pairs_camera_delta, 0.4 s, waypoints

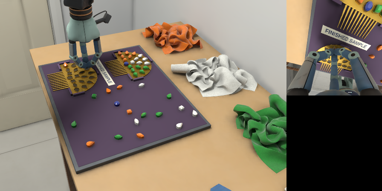R -170 -97 891, -4 77 63, 30 61 -73, 0, tips 0 -8 146, 7 4 145, -7 4 145. Base. Camera 1335, 3 -77 -63

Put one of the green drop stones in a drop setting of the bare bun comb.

position x=+21 y=-1 z=-26 rotation rx=+0.6 ry=-7.1 rz=-5.3 grip=+16 thumb thumb_x=+0 thumb_y=-9 thumb_z=+1 index index_x=+8 index_y=+5 index_z=+1 middle middle_x=-9 middle_y=+5 middle_z=+1 | base forward=+0 left=+0 turn_left=+0.0
